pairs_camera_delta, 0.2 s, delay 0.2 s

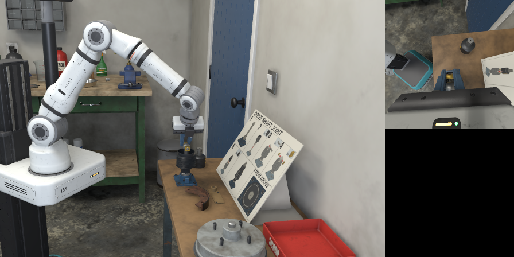R -29 54 1466, -12 70 71, 98 -2 19, 16. Camera 648, 4 -95 -30

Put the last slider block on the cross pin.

position x=+1 y=+1 z=-7 rotation rx=-2.3 ry=+0.0 rz=-0.2 grip=-16
